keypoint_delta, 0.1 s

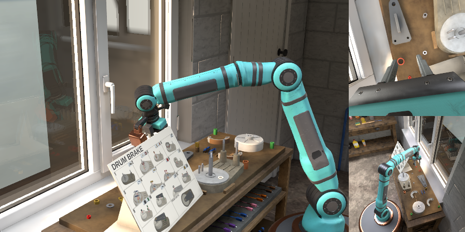R -60 678 1742, 22 93 31, 82 0 -57, 50. Base. Camera 1564, 0 31 95, 100 -1 0

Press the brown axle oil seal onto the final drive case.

R466573511521495508509495493
